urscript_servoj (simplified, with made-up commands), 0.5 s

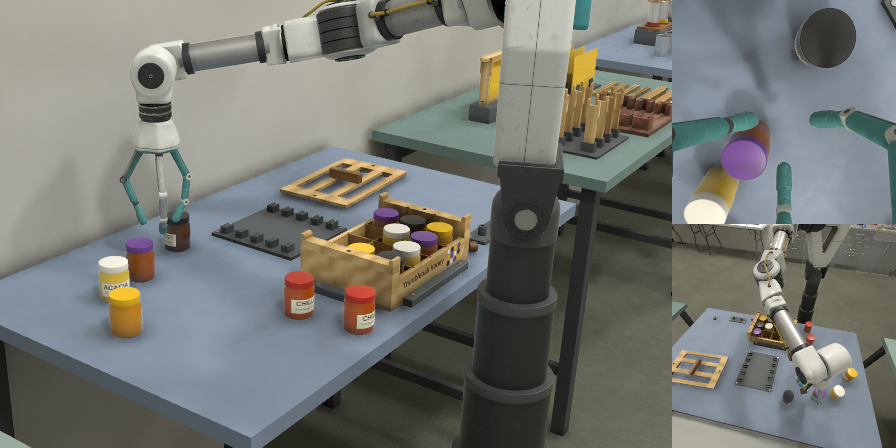R joints 67 30 -72 45 -108 80 17, 678 -257 96, -1 0 -100, -100 6 1, 56, tips 0 -34 199, 30 17 199, -30 17 199. Torso joints 481. Base. Camera 44 1395 800, 16 -91 -37, -98 -19 3
servoj([1.1690, 0.5262, -1.2595, 0.7893, -1.8885, 1.4003, 0.2951])
rq_move(174)
set_thumb([0.000, -0.034, 0.199])
set_index([0.030, 0.017, 0.199])
set_middle([-0.030, 0.017, 0.199])
set_torso([0.481])
set_base([0.000, 0.000, 0.0000])

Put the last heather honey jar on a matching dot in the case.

servoj([1.1658, 0.5332, -1.2565, 0.7873, -1.8848, 1.3967, 0.2859])
rq_move(173)
set_base([0.007, 0.006, 0.0689])
